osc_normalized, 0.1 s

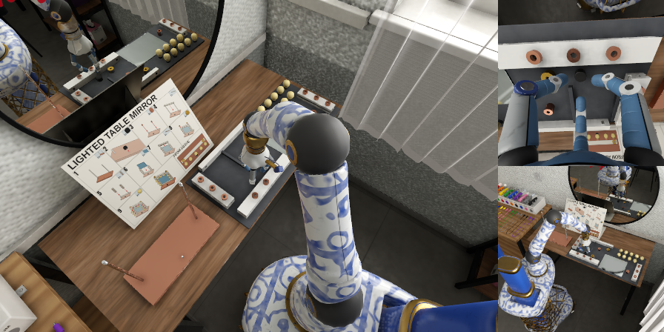R 365 -309 76, 0 2 -100, 71 70 1, 41, tips 0 -31 146, 24 13 146, -24 14 146. Base. Camera 198 124 905, 20 -47 -86, -92 -40 0

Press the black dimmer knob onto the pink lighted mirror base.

[0.000, 0.000, -0.026, 0.000, 0.000, 0.000, 0.67, 0.000, -0.053, 0.035, 0.127, 0.075, 0.066, -0.127, 0.075, 0.065, 0.000, 0.000, 0.000]
